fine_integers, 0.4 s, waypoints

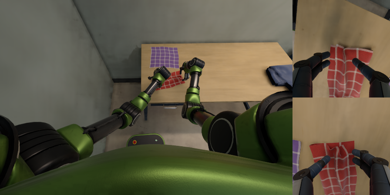R 647 -379 879, -1 0 -100, -98 -21 1, 54, tips 0 -36 146, 12 35 147, -12 35 147. L 589 -138 880, 0 0 -100, 98 20 0, 54, tips 0 36 146, 12 -35 147, -12 -35 146. Base. Camera 95 -7 1661, 42 -3 -91, -8 -100 0
64697,-37852,87867,24402,-19711,-59,5358,0,-3593,14559,1151,3453,14658,-1152,3496,14683,58890,-13822,87971,19816,24346,-32,5407,0,3613,14550,1152,-3514,14665,-1152,-3494,14635,0,0,0

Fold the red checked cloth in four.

67301,-36653,85529,24407,-19722,-25,5363,0,-3581,14552,1151,3462,14633,-1151,3539,14702,61246,-13898,85702,19793,24335,-20,5432,0,3675,14539,1152,-3524,14658,-1152,-3504,14628,2,27,0
